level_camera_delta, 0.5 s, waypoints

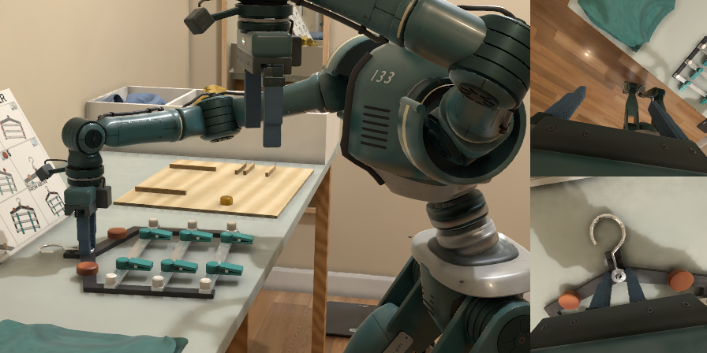R -322 533 1545, 0 100 0, 9 0 100, 25. L -1 210 1069, 0 100 0, -20 0 98, 110. Base. Camera 556, 0 25 97, 100 -2 0

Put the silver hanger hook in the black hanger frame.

R500502500500500500515 L500500500 B500500500
